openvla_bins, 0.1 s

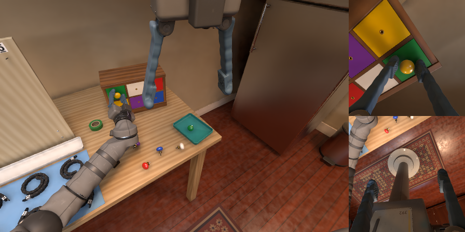R 24 -42 293, 0 71 70, 96 -19 19, 124. L -261 -94 782, -35 -66 67, -65 -34 -68, 35. Camera 1430, 0 -71 -70

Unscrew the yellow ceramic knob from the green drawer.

128 128 128 128 128 128 255 128 128 128 113 100 157 71
